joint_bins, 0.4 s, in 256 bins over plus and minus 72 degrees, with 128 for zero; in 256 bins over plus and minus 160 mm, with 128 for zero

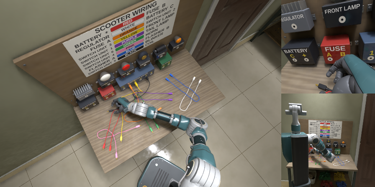R joints 3 41 -10 98 31 -37 73, 586 -278 60, 45 57 -69, 78 -62 0, 22, tips 15 21 124, 15 73 125, 6 43 74, -10 41 66, -21 39 60. Torso joints 740. Base. Camera 293 -122 1127, 17 -29 -94, -87 -50 0

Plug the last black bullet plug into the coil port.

129 128 128 127 128 128 128 57 128 128 128 128 128 128 128 128 128 128 128 128 128 128 128 128 128 128 128
